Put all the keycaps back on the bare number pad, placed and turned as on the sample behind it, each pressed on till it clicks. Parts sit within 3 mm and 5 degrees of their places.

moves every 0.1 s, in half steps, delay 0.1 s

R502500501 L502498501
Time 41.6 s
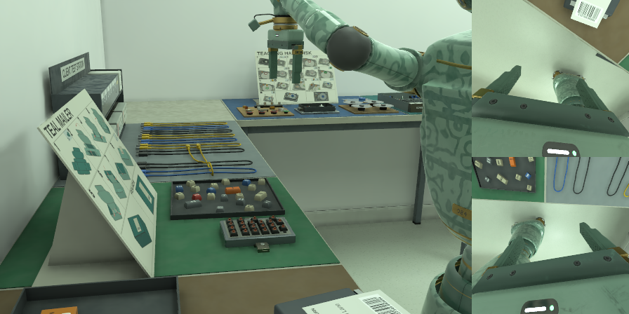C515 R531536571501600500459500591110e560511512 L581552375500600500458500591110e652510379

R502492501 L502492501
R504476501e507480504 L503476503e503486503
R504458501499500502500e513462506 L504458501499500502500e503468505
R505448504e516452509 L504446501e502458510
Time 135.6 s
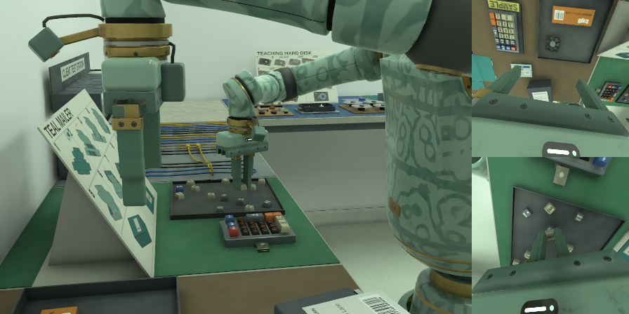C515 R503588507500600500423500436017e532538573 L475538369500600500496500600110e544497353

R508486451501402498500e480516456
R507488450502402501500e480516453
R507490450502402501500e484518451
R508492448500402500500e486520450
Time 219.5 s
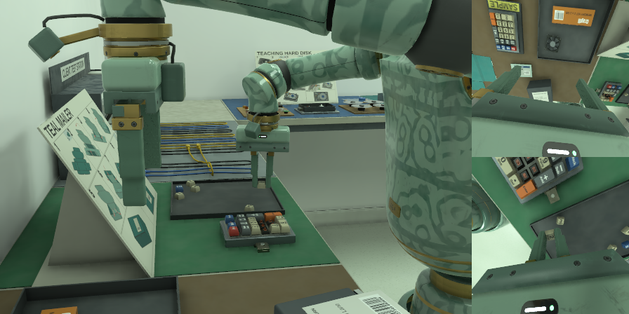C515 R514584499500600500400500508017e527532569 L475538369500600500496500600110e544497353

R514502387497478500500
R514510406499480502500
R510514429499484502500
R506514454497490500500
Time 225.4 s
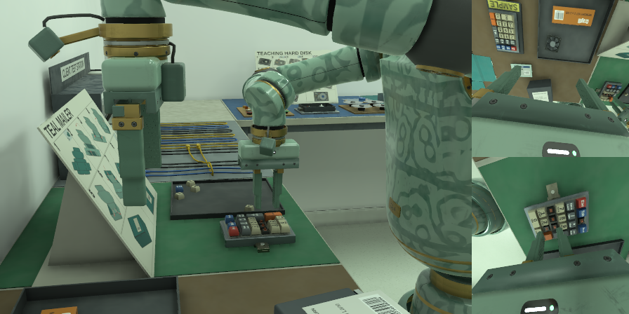C515 R513586474500600500401500488025e519535546 L475538369500600500496500600110e544497353

R429492605500528500500e526494582
R426498608500532500500
R428502609500532500500
R428506609502532501500
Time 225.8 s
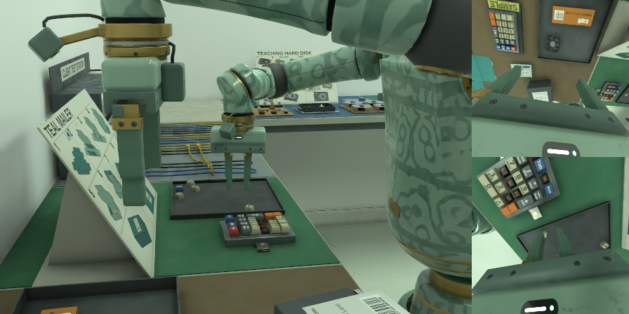C515 R499584495500600499400500506025e524533563 L475538369500600500496500600110e544497353

R427508607502534501500
R432512598500534500500
R440516589500532500500
R452518572502530501500
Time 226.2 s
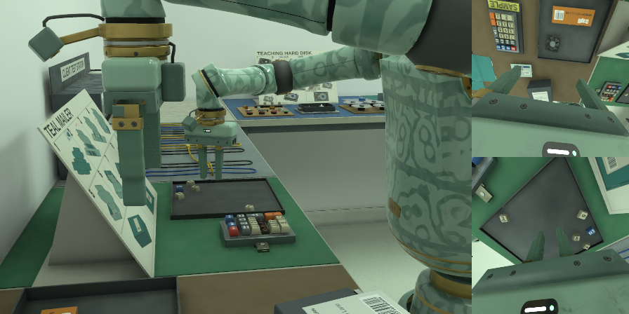C515 R484586518500600499405501530025e530533573 L475538369500600500496500600110e544497353

R463520558502528501500
R475518537502520501500
R486516522502512501500
R494512510
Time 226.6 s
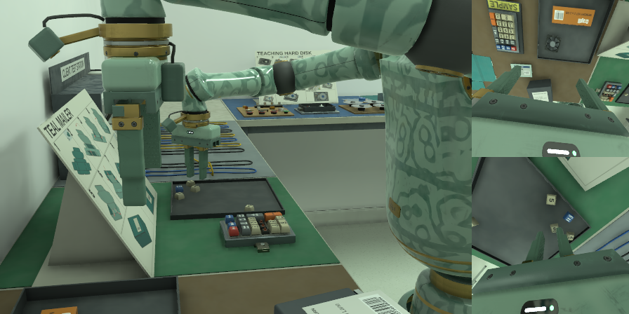C515 R475590531500600500412501548025e532534576 L475538369500600500496500600110e544497353

R497508503
R499504502
R500502500
hold
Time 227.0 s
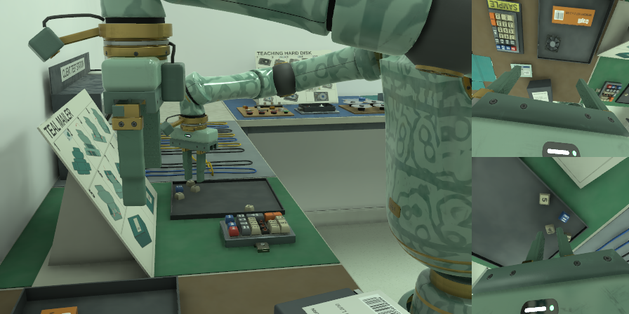C515 R474592532500600500413500550025e532535575 L475538369500600500496500600110e544497353

hold
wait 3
R502508501500498500500
R503518500500494500500
R503524500
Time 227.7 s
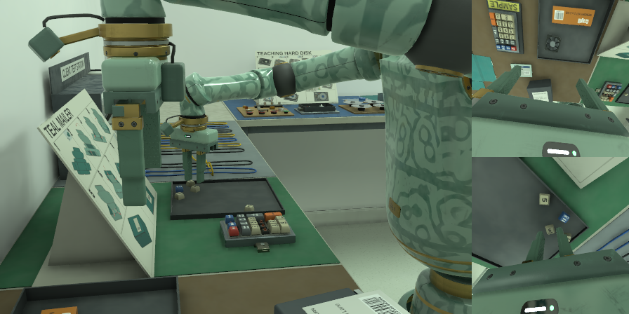C515 R474593532500600500413500550025e532535575 L475538369500600500496500600110e544497353

R501522498
R500518500
R500512500
hold
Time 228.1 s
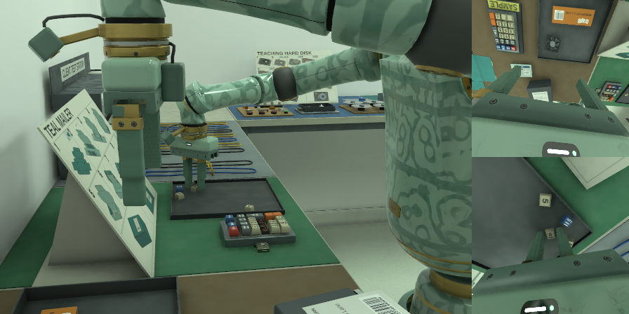C515 R474598532500600500412500548025e533537574 L475538369500600500496500600110e544497353

hold
hold
R500500500500500500488
hold
hold
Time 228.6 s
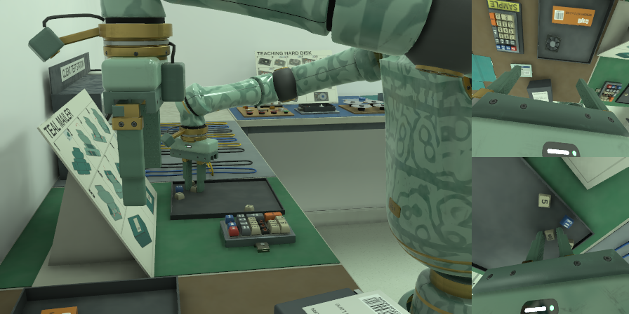C515 R474599532500600500412500548025e533538574 L475538369500600500496500600110e544497353

R503498500
hold
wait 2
R500498500500500500494
R503490497
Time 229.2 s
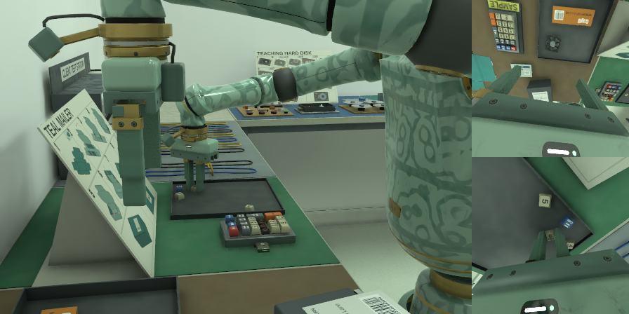C515 R475599532500600500412500548017e533538574 L475538369500600500496500600110e544497353

R508474491
R519460472499506502500
R535452445500514500500
R549456423500522500500
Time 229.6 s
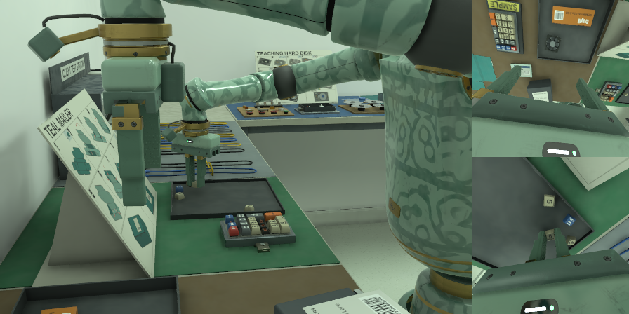C515 R475595531500600500412500548017e532536575 L475538369500600500496500600110e544497353

R561462407498532499500
R567470397498542499500
R570478394498546499500
R571486392498546499500e467488444
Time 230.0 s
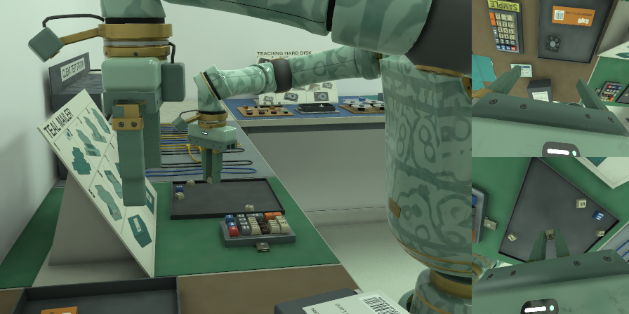C515 R488586511499600500426499567017e528531571 L475538369500600500496500600110e544497353

R570492394498546499500
R566498398498546499500
R559502408498546499500
R550508422498544499500
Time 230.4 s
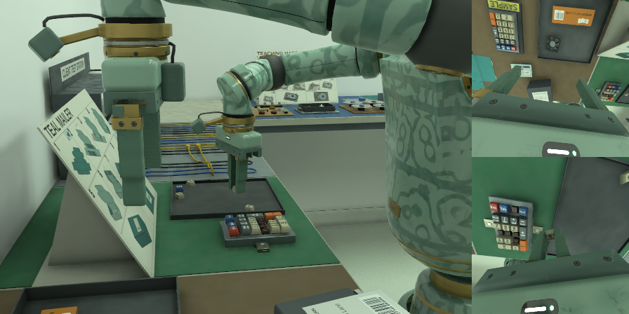C515 R500584491499600500449499586017e521528558 L475538369500600500496500600110e544497353

R540512437497542500500
R530514454497534500500
R519512472500524500500
R512510484500512500500
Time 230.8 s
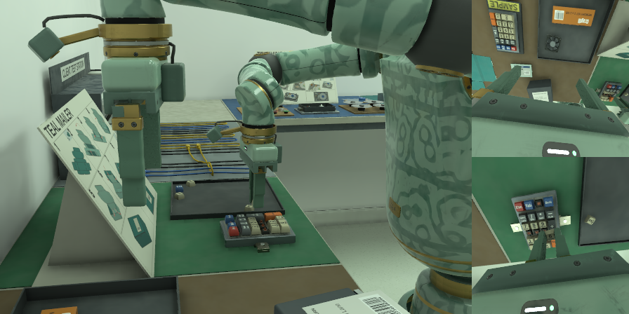C515 R510586474500600500480500598017e517526546 L475538369500600500496500600110e544497353

R505506491
R503504497
hold
R502502501
